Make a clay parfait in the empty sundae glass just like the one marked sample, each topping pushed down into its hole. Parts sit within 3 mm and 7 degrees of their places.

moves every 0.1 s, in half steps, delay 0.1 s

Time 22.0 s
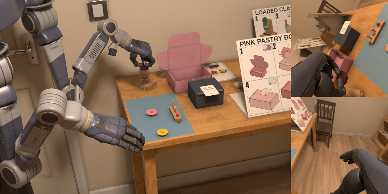C531 R469657460516589542598492481096t515488623i521606624m504606625r487607622l472604602e393676458 L485671606510595531401506515002t517466606i518443608m507456565r490458558l478459552e413673554

L495482605502488499500
L502488606502488499500
L509496605502488499500
L521512599500488500500
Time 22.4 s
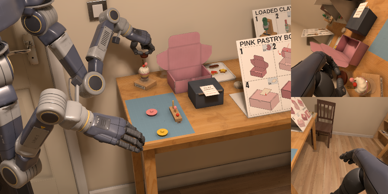C531 R469657460516589542598492481096t515488623i521606624m504606625r487607622l472604602e393677458 L485668629508594532400506507002t517466606i518443608m507456565r490458558l478459552e433666559

L535526590500490500500e544472541
L550542576502490499500e532478529
L559554558502492499500e519486522
L563558538502494499500e510492515
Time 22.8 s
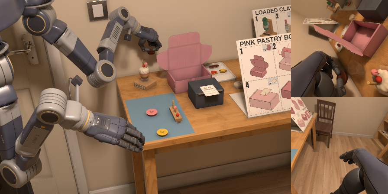C531 R469657460516589542598492481096t515488623i521606624m504606625r487607622l472604602e393677458 L494675647505595532400506500002t517466606i518443608m507456565r490458558l478459552e443660569

L559554525502494499500e506494508
L542542513e504496503
L526526503
L513512498
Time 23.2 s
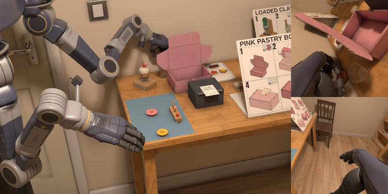C531 R469657460516589542598492481096t515488623i521606624m504606625r487607622l472604602e393676458 L505685652504595532400505497002t517466606i518443608m507456565r490458558l478459552e446657572

hold
hold
hold
L498506492
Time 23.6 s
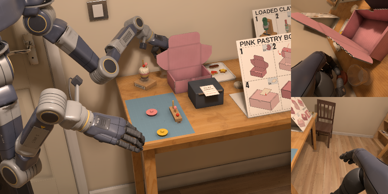C531 R469657460516589542598492481096t515488623i521606624m504606625r487607622l472604602e393676458 L506686652504595532400506497002t517466606i518443608m507456565r490458558l478459552e446657572

L502512486499500498500
L502518481496500497500
L501522479
L500524487
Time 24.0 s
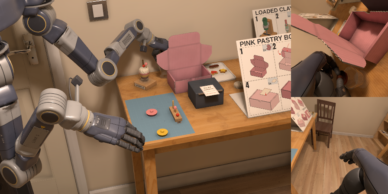C531 R469657460516589542598492481096t515488623i521606624m504606625r487607622l472604602e393676458 L507690649505595531400507497002t517466606i518443608m507456565r490458558l478459552e444659570

L499522494499500498500
L499520498
L499516498
L497508499
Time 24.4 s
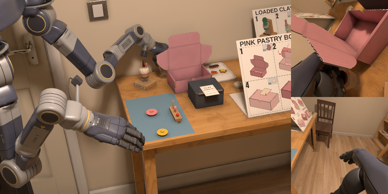C531 R469657460516589542598492481096t515488623i521606624m504606625r487607622l472604602e393676458 L507694648506595530400507497002t517466606i518443608m507456565r490458558l478459552e442661569

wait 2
L498498501
hold
Lt500498499i500502499
Lt500500501i500501500
Lt500502500i500498500
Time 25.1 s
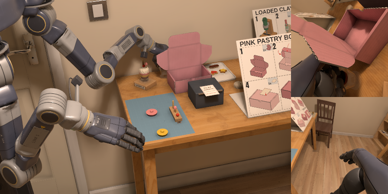C531 R469657460516589542598492481096t515488623i521606624m504606625r487607622l472604602e393676458 L507695648506595531400507497002t517466606i518443608m507456565r490458558l478459552e441661569

Lt500503500i500497500
Lt500504500i499494500m500500501r500500501l500500501
Lt500502500m500501505r500502503l500500503
Lm500500506r500503504l500501503
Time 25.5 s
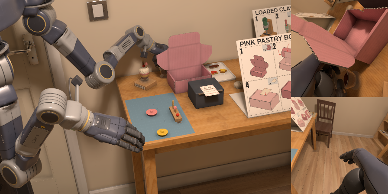C531 R469657460516589542598492481096t515488623i521606624m504606625r487607622l472604602e393676458 L507695648506595531400507497006t517468606i518440608m507456565r490458558l478459552e441661569

Lm500500506r500503504l500501503
Lm500500505r500500502l500500503
Lm500500502r500500502l501500502
Lm500500502r500500502
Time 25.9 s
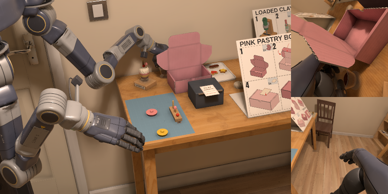C531 R469657460516589542598492481096t515488623i521606624m504606625r487607622l472604602e393676458 L507695648506595531400507497008t517469606i518437608m507456572r490461562l478460556e441661569

Lr500500502l500500501
Ll500500502
Lr500499501
Lr500499501
Lr500499501l501501501
hold
Lr500500501
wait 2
L497486499
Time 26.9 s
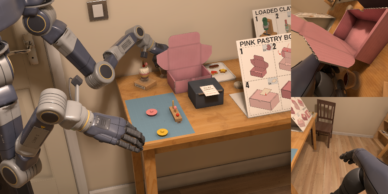C531 R469657460516589542598492481096t515488623i521606624m504606625r487607622l472604602e393676458 L507695648506595531400507497008t517469606i518437608m507456574r490460566l479461560e441661569

L496474500t500502500i500499499
L484466499
L470462497
L450452493500502500500e499502494
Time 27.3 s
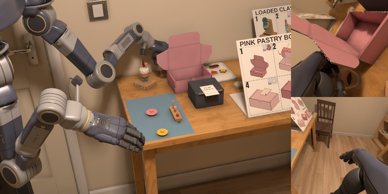C531 R469657460516589542598492481096t515488623i521606624m504606625r487607622l472604602e393676458 L506691648506595531400507497009t517470606i518436608m507456574r490460566l479461560e442661569

L434442488500506500500e497502493
L427438473500506500500
L428440457498506501500
L440450436499508503500
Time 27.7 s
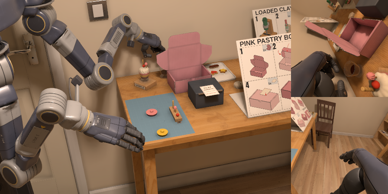C531 R469657460516589542598492481096t515488623i521606624m504606625r487607622l472604602e393676458 L493679645507595531400508500010t517471606i518436607m507456574r490460566l479461560e440662567

L456464414501510502500
L478484400500510500500e446526453
L493500394498510501500e434526452
L507510395498510501500e422526462
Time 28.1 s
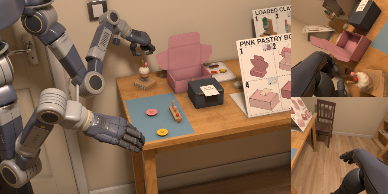C531 R469657460516589542598492481096t515488623i521606624m504606625r487607622l472604602e393677458 L484671628509595531400508506010t517471606i518436607m507456574r490460566l479461560e430667560

L513516398498508501500e414526475
L517522398500508500500e414524488
L521526401500508500500
L524528402500508500500
